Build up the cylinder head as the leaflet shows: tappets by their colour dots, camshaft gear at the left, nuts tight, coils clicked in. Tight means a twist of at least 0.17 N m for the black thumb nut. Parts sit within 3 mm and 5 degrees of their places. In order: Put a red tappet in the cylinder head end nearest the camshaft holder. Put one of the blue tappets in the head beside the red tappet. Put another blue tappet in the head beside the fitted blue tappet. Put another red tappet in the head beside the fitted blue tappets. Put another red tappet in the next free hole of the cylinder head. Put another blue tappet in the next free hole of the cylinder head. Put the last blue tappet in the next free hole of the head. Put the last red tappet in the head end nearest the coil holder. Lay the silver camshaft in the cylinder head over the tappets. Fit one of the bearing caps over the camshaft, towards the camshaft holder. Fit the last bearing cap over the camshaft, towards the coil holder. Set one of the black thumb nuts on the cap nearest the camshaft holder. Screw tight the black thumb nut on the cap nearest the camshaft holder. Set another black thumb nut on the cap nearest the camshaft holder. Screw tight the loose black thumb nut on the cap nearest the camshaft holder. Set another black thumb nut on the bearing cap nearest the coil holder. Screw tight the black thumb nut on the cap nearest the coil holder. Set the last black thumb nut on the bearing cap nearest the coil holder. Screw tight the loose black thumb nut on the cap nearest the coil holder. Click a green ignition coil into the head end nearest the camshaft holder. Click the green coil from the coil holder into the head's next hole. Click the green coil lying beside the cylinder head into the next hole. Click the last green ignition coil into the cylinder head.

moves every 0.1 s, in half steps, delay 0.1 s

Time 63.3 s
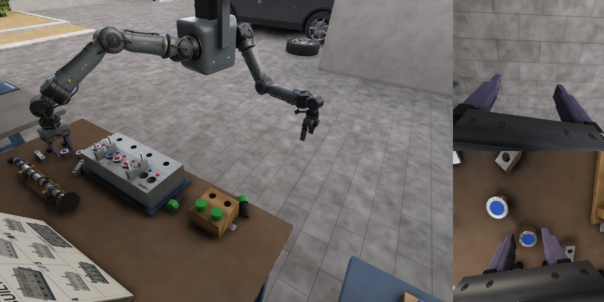C538 R327663454500600500444500417047e381563510 L621702546500600500568500574094e561652614

hold
R500500500500500500461
hold
R501496498
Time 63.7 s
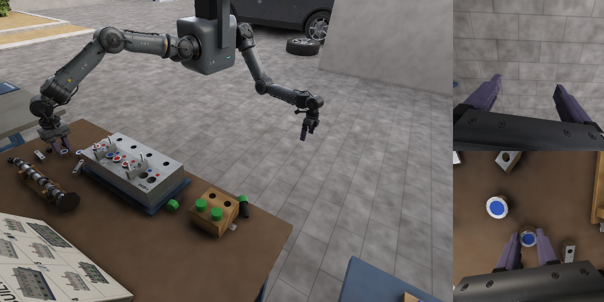C538 R327663454500600500444500417029e381563510 L621702546500600500568500574094e561652614

R508480496
R517460491
R539448479
R559446470
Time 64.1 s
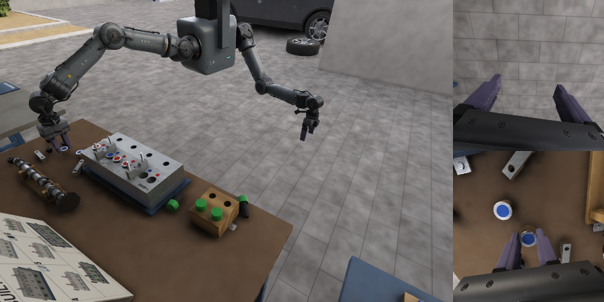C538 R330657452500600500444499417029e382559511 L621702546500600500568500574094e561652614

R571444464
R575444462
R575442462
R573442461
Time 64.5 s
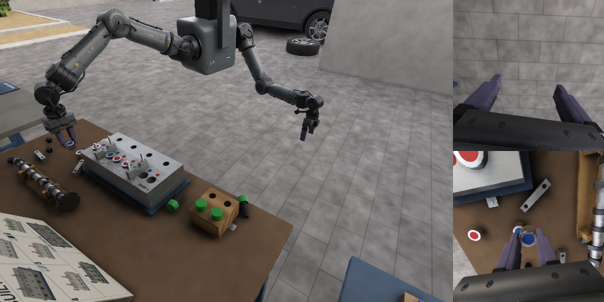C538 R346645444499600500444499417029e389548510 L621702546500600500568500574094e561652614

R572442462e530472493
R574444463e533474493
R575444462
R573444461
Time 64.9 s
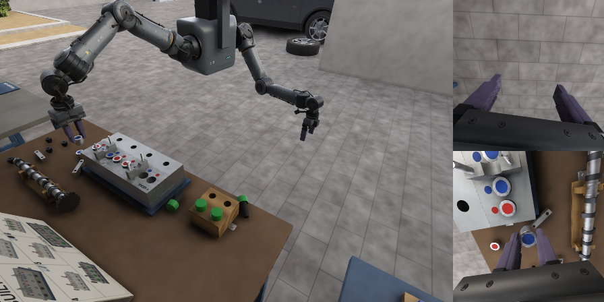C538 R362632436499600500444499417029e397541508 L621702546500600500568500574094e561652614

R576444460
R576450460
R580464458
R584478456
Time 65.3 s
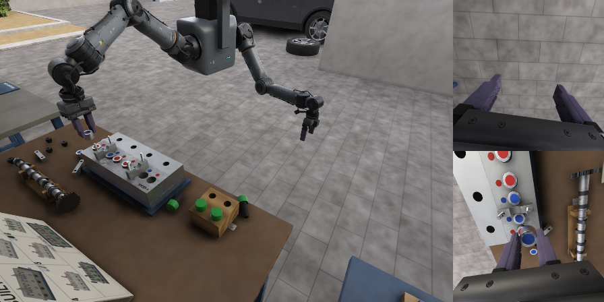C538 R379620427499600500444500417029e407536506 L621702546500600500568500574094e561652614

R588494454
R589506453
R588512454
R588512454
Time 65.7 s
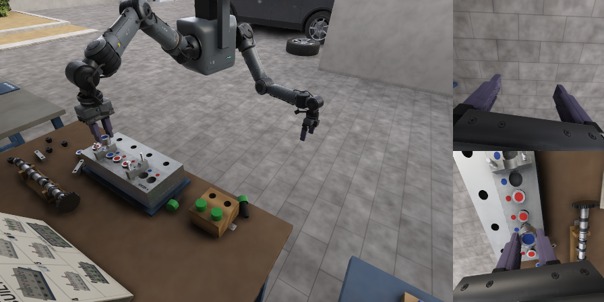C538 R399620417499600500444500417029e417537500 L621702546500600500568500574094e561652614

R585518455
R577526459
R552544472
R525560487
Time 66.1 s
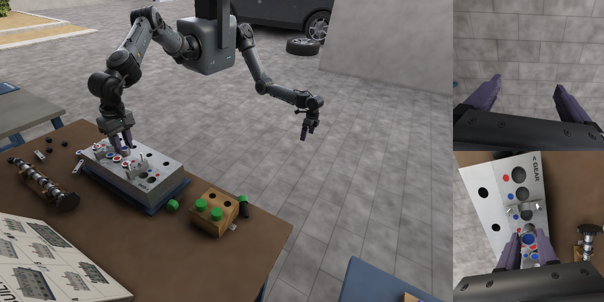C538 R417625408499600500444500417029e428543492 L621702546500600500568500574094e561652614

R505560496
R500544500
R500522500
R501506498
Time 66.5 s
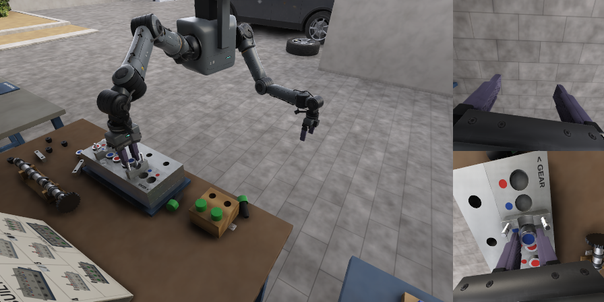C538 R418636407500600500444500417029e428549489 L621702546500600500568500574094e561652614

hold
hold
R498506499
R500514497
